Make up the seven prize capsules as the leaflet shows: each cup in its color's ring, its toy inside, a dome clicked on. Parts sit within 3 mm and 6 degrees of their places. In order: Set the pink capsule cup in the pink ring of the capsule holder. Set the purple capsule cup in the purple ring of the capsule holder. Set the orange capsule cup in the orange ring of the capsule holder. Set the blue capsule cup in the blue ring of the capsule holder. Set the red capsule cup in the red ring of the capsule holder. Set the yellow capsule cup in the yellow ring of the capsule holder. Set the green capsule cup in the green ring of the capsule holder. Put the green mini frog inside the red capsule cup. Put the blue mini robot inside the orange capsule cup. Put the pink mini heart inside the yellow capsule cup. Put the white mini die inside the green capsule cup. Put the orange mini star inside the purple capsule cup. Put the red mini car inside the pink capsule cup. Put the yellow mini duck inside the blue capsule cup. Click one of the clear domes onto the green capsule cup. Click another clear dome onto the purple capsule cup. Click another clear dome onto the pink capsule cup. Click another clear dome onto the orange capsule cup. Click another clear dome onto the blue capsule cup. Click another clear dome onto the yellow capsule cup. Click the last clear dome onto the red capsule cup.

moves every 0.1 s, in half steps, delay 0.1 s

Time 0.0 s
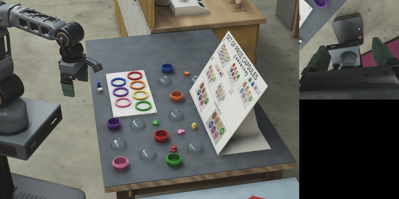C533 R432721609499600500467500406094e360671654

hold
R500496500
R500490500e500490500
R500480500e500476500
R500468500e500466500
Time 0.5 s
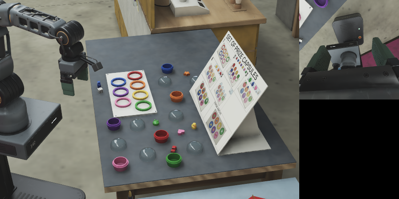C533 R432718609499600500467500406094e360669654

R500460500e500462500
R500450500e500460500
R500448500e500458500
R500452500e500458500
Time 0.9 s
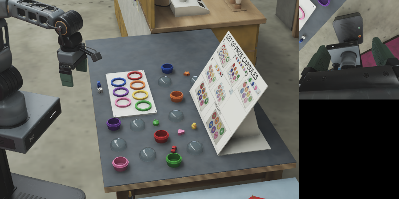C533 R432708609499600500467500406094e360660654

R500460500e500458500
R500462500e500458500
R500460500e500458500
R500458500e500458500
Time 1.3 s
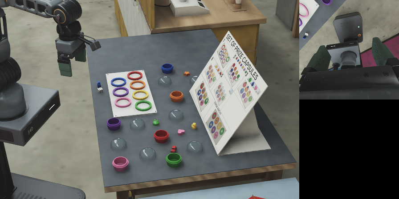C533 R432699609499600500467500406094e360651654

R500456500e500458500
R500460500e500458500
R500460500e500458500
R500458500e500458500
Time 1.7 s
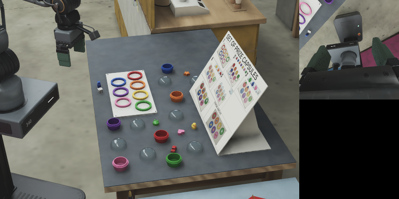C533 R432690609499600500467500406094e360642654

R500458500e500458500
R500460500e500458500
R500458500e500458500
R500458500e500458500
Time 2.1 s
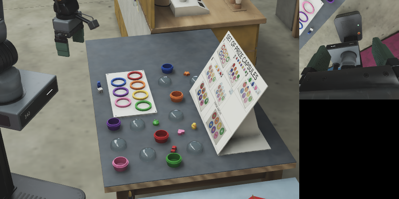C533 R432681609499600500467500406094e360632654

R500458500e500458500
R500460500e500458500
R500458500e500458500
R500462500e500458500
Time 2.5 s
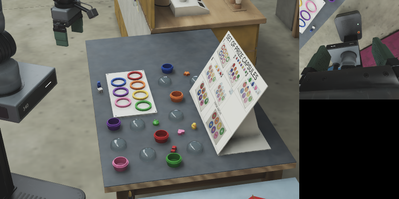C533 R432672609499600500467500406094e360623654

R500470500e500458500
R500482500e500472500
hold
hold
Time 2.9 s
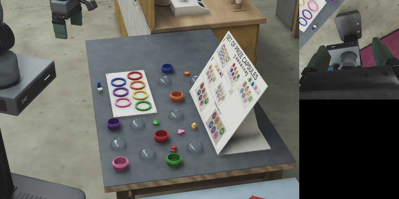C533 R432668609499600500467500406094e360617654

hold
hold
R507512490500500500478
R515528480
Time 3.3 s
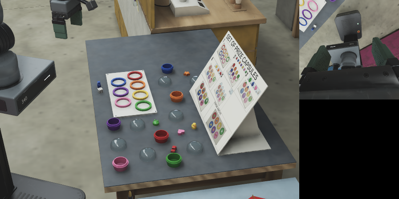C533 R433668609499600500467500406094e360618653

R527556466
R534576454500502500500
R540590447
R541596445499502498500
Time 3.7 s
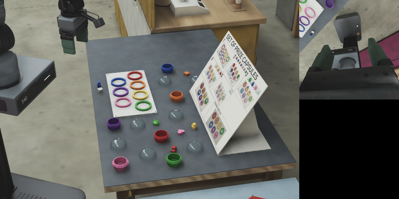C533 R440684600499600501466500406072e370620646

R539596445
R540596447
R541598449499502498500
R541600449
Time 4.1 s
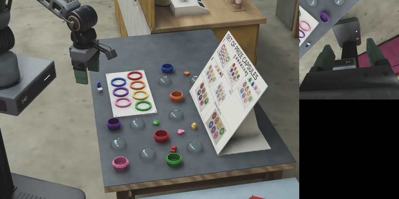C533 R448705589499600501465501406072e383626636

R542598451
R544596452
R549596452
R549596452497502499500
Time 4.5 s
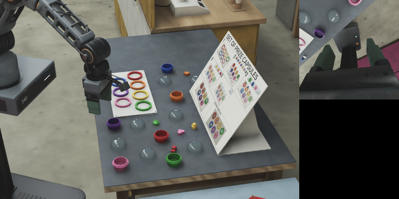C533 R457726578500600501464501407072e397639624

R547598453
R545596454
R538588461
R529578472
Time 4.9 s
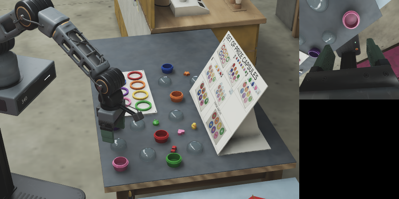C533 R466747569499600500464500407072e408657615

R517556484
R509534491
R505514498
hold
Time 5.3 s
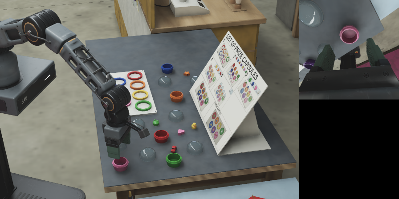C533 R469756567500600500464500407072e410664613

R500500500
hold
R500502500
R498512501
R497526499
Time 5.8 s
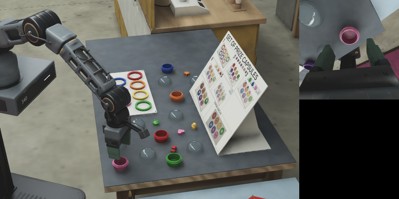C533 R469757567500600500464500407072e411665613

R497542499
R499550498
R499548498
R500536500
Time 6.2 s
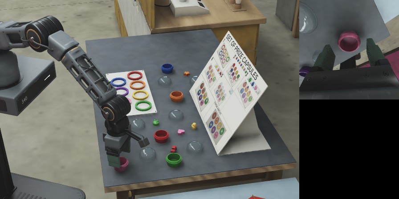C533 R468767566500600500464500407072e412671611

R500526500
R500514500
R500506500
hold
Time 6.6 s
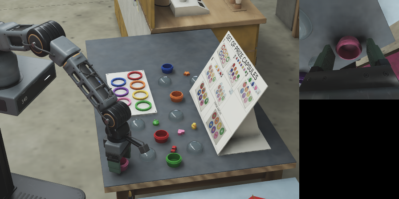C533 R468771566500600500464500407072e413673611

R500500500500500500477
hold
hold
hold
hold
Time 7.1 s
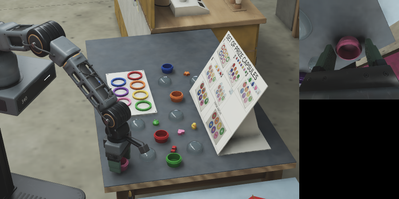C533 R468771566500600500464500407057e413673610

hold
hold
hold
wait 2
R501482502
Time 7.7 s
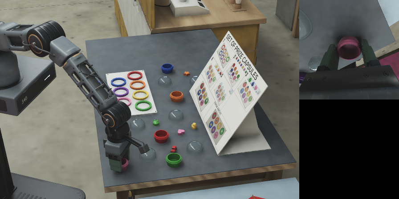C533 R468771566500600500464500407052e413673611

R501462506
R499440522
R498434545
R498444575
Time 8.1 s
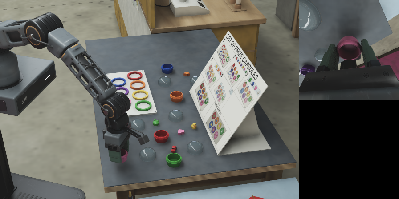C533 R468759571500600500464500407052e411663614

R498466604
R499484616
R498496619
R498500619
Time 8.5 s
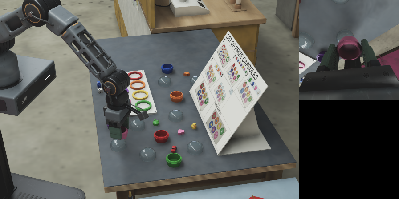C533 R468755595500600499464499407052e410650627

R497500622
R497500622
R499500621503498501500
R499502621
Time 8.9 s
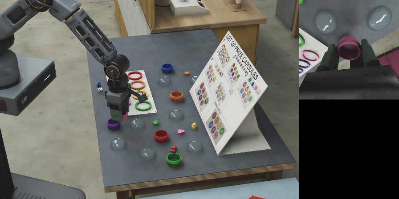C533 R468754621500600500464500407052e410644640

R499502621
R499500621
R497502617
R499504606
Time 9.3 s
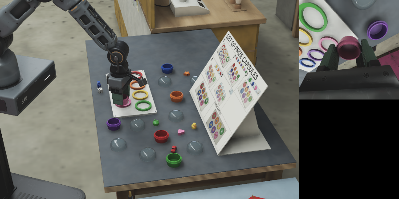C533 R467755647500600500464499407052e410641652

R500508588
R500512559
R499514533
R501510513
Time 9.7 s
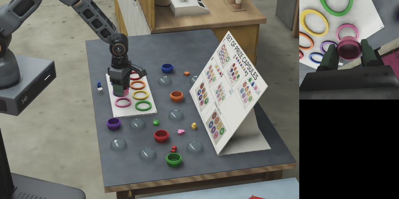C533 R467757661500600500464500407052e411642659

hold
hold
R500500500
R500502500
R499516498
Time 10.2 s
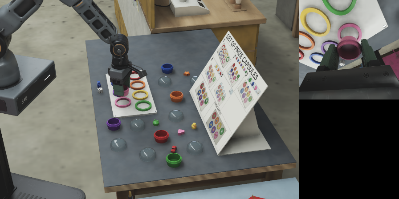C533 R467758662500600500464500407052e412643659

R500532496
R500542496
R499542498
R500532500
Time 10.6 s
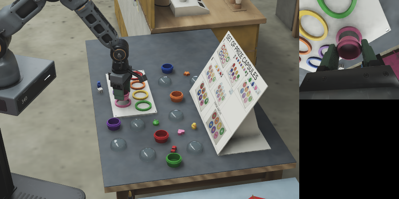C533 R467765661500600500464500407052e416648659

R500520500499500498511
hold
hold
hold
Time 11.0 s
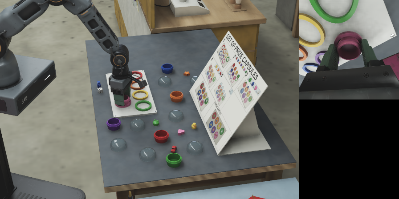C533 R467768661500600500464500407052e417649659

R500500500
hold
hold
hold
R500482500
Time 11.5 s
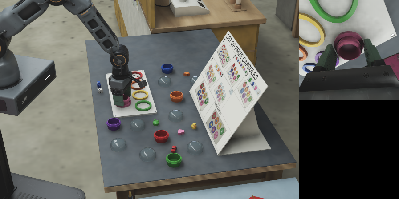C533 R467768661500600500464500407063e417649659

R499462498500500500509
R498444490
R495436474
R489452446
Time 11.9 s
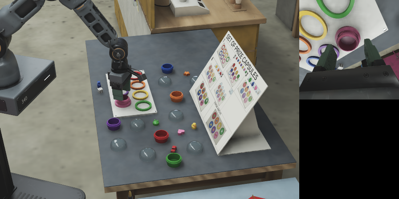C533 R467757658501600500464500407070e411642658

R482476416
R482494394
R481500388
R482502394
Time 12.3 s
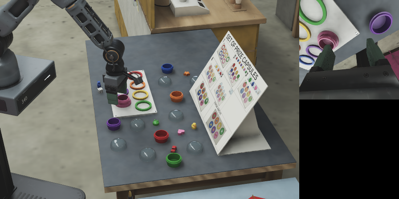C533 R463754638500600500464500407072e408639647

R482504410
R488510439
R494512468
R499510487
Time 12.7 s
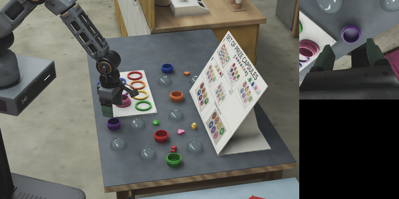C533 R460756624500600500464500407072e407641640

R498504496500502500500
R500500500
hold
R500502500
R500512500
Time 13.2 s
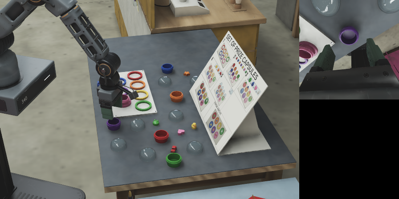C533 R460757623500600500464500407072e408641640

R501526502
R501540502
R500548500
R500542500
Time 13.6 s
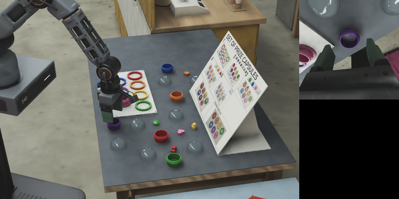C533 R460763624500600500464500407072e412646639

R500534500
R500524500
R500514500
R500506500
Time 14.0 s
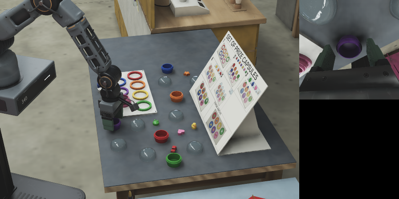C533 R460770624500600500464500407072e414649638

hold
hold
R500500500500500500477
hold
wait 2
